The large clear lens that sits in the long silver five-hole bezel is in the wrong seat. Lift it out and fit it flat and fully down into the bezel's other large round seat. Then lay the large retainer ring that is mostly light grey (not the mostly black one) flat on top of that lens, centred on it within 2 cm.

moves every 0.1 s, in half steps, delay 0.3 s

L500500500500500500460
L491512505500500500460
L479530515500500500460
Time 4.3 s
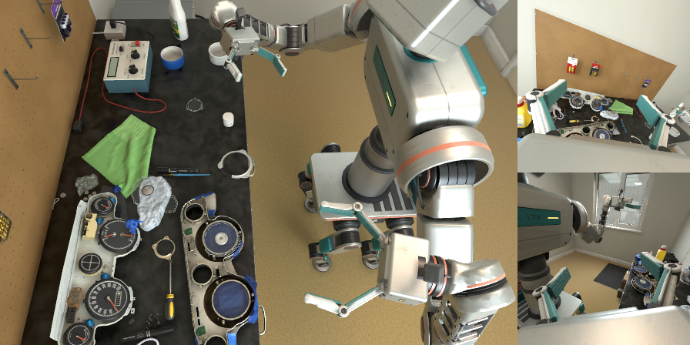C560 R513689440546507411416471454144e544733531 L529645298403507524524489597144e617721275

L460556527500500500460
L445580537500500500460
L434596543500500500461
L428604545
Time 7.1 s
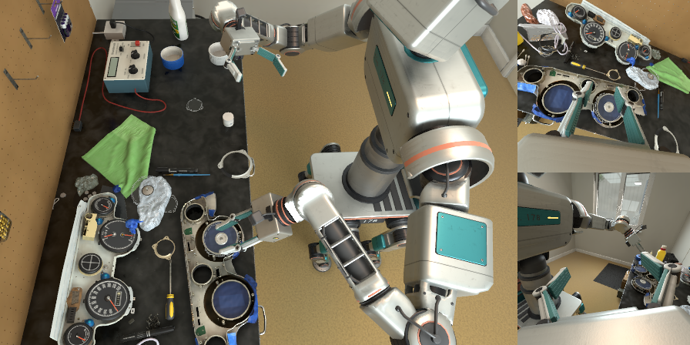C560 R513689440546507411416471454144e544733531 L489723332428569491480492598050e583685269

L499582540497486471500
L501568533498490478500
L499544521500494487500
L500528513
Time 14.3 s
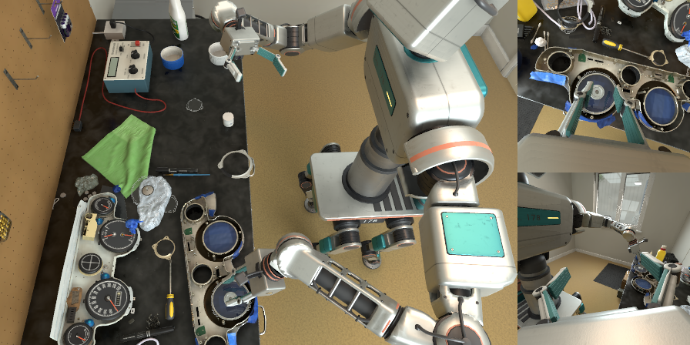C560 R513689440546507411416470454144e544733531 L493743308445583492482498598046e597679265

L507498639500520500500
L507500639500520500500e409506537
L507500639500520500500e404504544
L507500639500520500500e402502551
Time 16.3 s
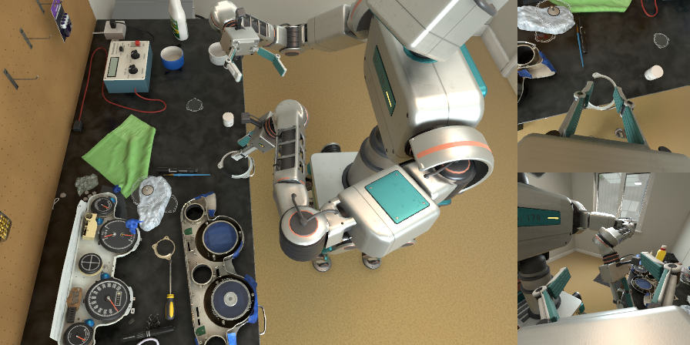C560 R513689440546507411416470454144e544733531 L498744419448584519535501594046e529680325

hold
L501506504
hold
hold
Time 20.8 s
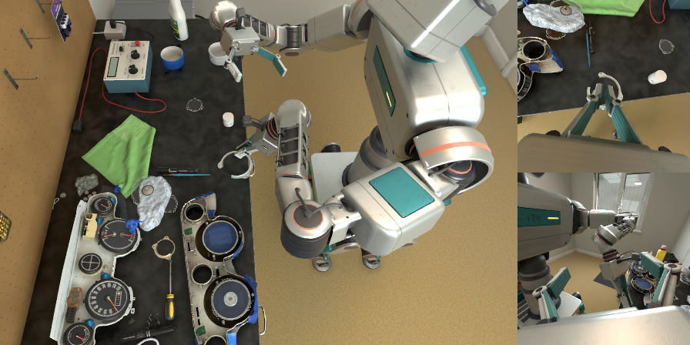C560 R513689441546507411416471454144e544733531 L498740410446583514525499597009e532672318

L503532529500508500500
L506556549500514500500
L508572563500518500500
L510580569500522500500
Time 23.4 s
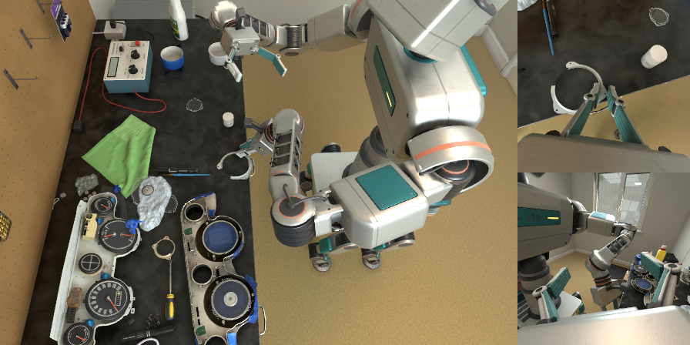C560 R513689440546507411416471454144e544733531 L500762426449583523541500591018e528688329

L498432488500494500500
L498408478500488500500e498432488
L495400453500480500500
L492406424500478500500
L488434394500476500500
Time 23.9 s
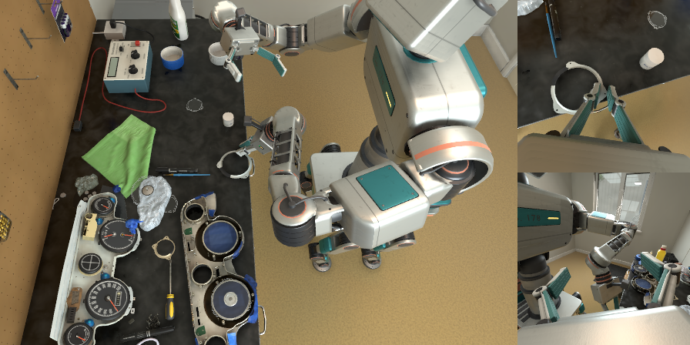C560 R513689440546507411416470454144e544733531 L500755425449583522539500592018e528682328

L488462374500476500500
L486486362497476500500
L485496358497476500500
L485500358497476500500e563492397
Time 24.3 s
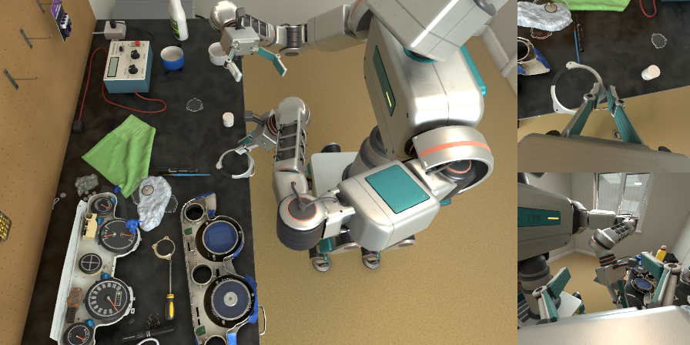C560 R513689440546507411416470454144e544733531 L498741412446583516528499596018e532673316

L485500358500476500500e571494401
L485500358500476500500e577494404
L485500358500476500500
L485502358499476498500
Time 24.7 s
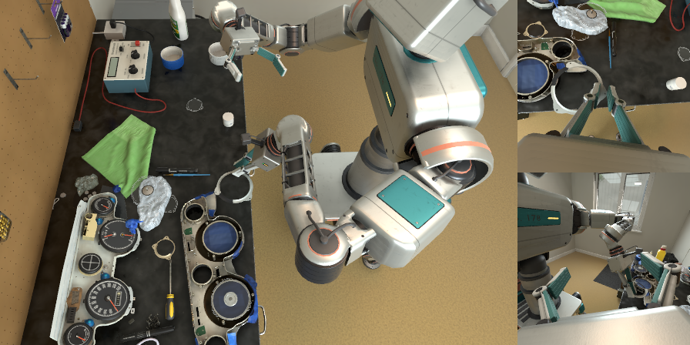C560 R513689440546507411416470454144e544733531 L496740389445583508515500599018e543672299

L485502358499474498500
L485502358499474498500
L485500358498474501500
L485500358498476501500e587500442
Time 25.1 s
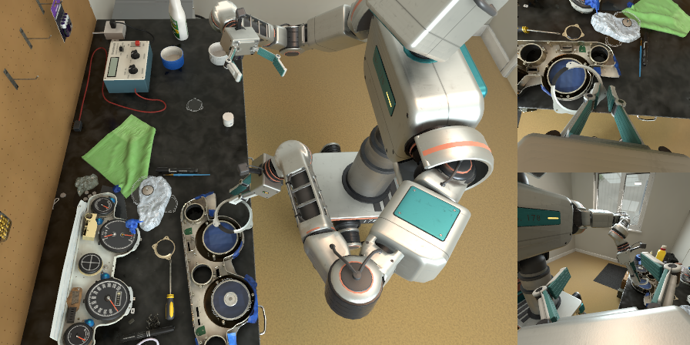C560 R513689440546507411416471454144e544733531 L494740365444583501501499600018e557672284

L485502358498476501500
L487506361500476500500
L487512366500478500500
L488520386500484500500
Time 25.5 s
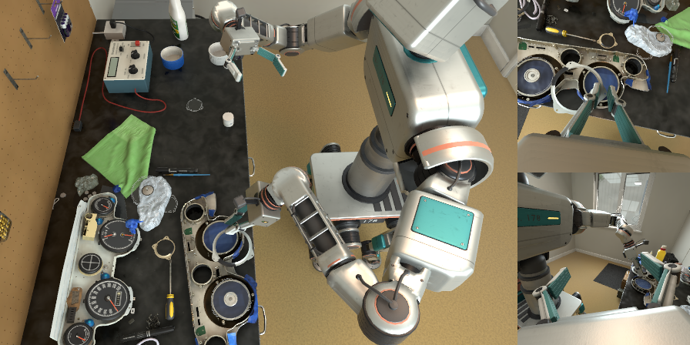C560 R513689440546507411416471454144e544733531 L491740342445583493487500599018e572673274

L491528409497490500500
L493526441497494500500
L497520464
hold
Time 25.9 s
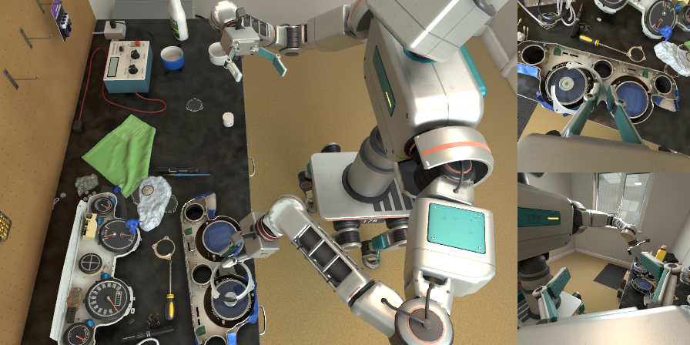C560 R513689440546507411416470454144e544733531 L489742321446583487476499597018e583675268

hold
L500502500
hold
hold
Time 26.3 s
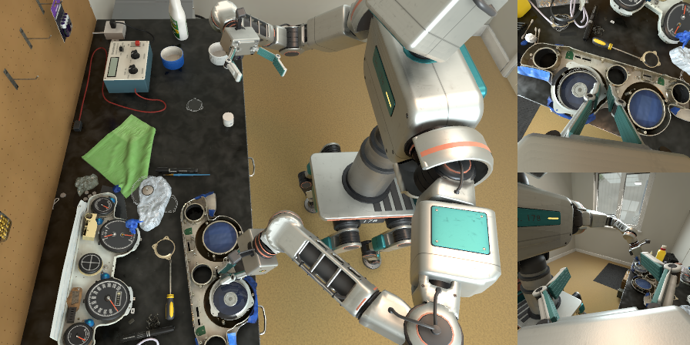C560 R513689440546507411416471454144e544733531 L489746314447583485474500596018e585676268

L498512501
L497524503
L497532503
L498530501
L500522500
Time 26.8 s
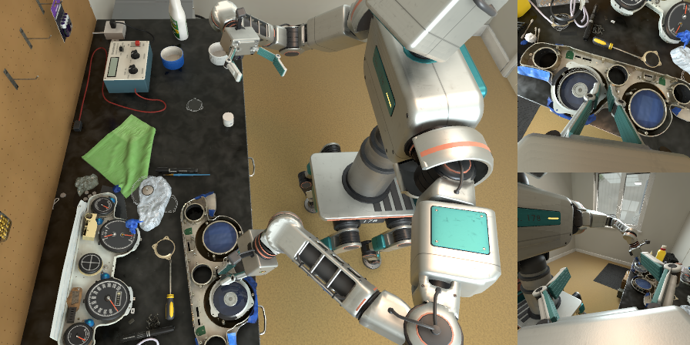C560 R513689440546507411416470454144e544733531 L489747314447583485474500597018e585677268

hold
L500506500
hold
hold
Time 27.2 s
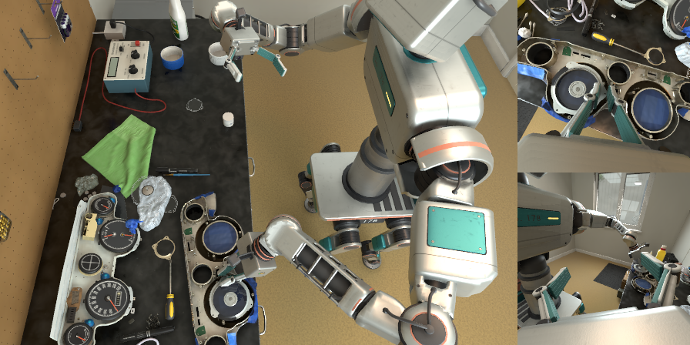C560 R513689440546507411416471454144e544733531 L488751315446583485474500597018e584678268

hold
L500500500500500500511
hold
hold
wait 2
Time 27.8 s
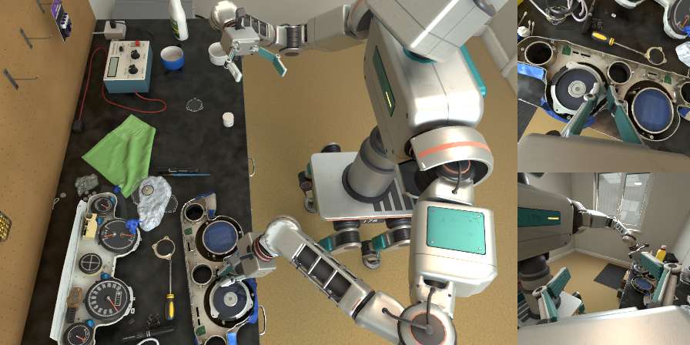C560 R513689440546507411416471454144e544733531 L488752315447583485474500597018e584678268

hold
L500484500e503486497
L503464500
L513434503
L528412509
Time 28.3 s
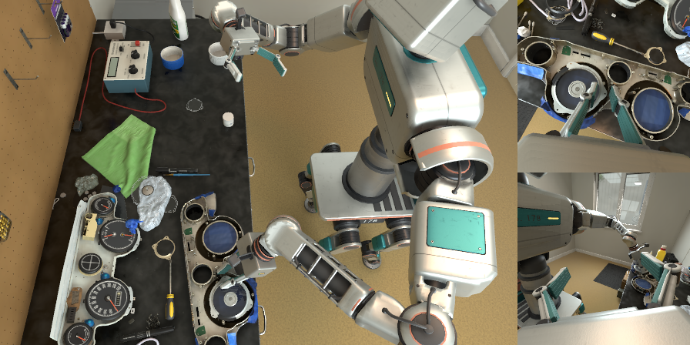C560 R513689440546507411416471454144e544733531 L488751315447583485474500597029e584678268

L551400515
L569400521
L574414522
L568430520
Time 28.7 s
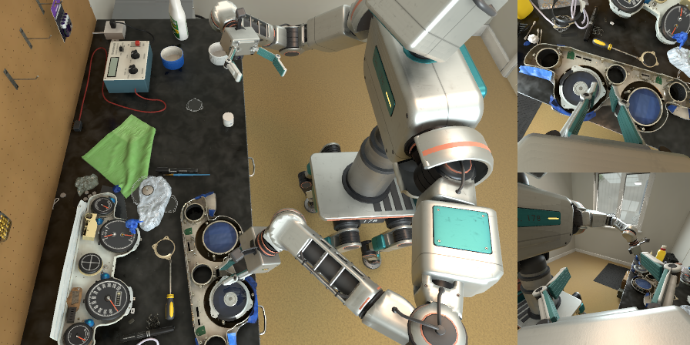C560 R513689440546507411416471454144e544733531 L492739316446583485474500597029e588674267

L548452515
L529472510
L514488504
L504496502
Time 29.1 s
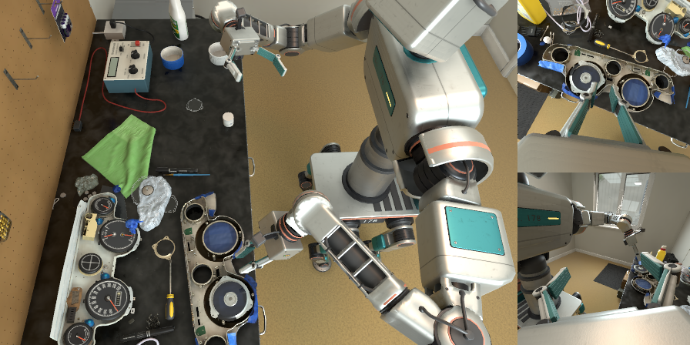C560 R513689440546507411416471454144e544733531 L503726319446583485474500597029e594671265

hold
hold
L500500500
hold
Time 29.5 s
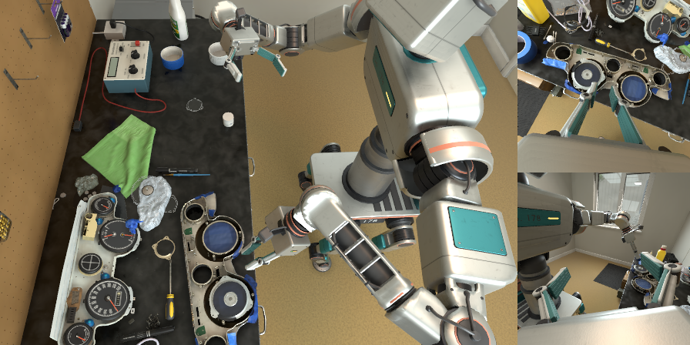C560 R513689440546507411416471454144e544733531 L505724320446583485474500597029e595671265

hold
hold
hold
hold
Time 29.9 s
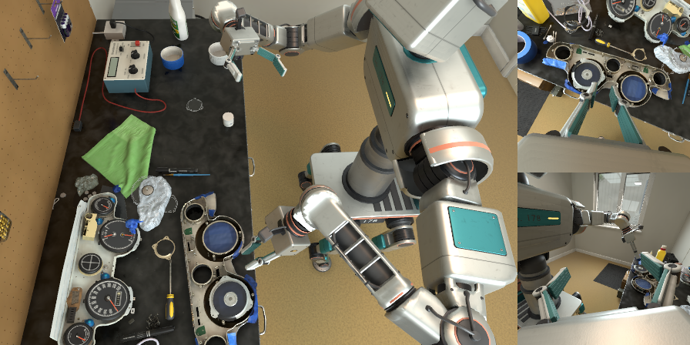C560 R513689440546507411416471454144e544733531 L505724320446583485474500597029e595671265

hold
hold
hold
hold
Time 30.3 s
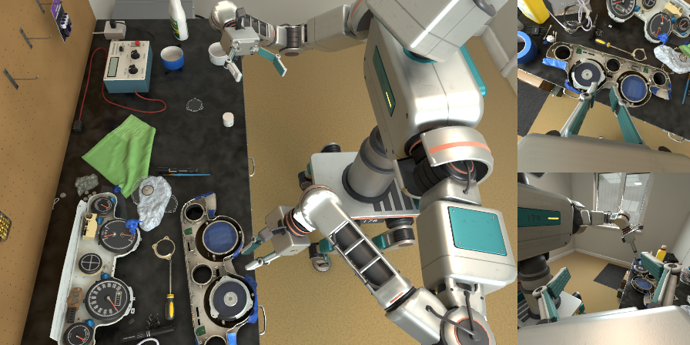C560 R513689440546507411416471454144e544733531 L505724320446583485474500597029e595671265

done
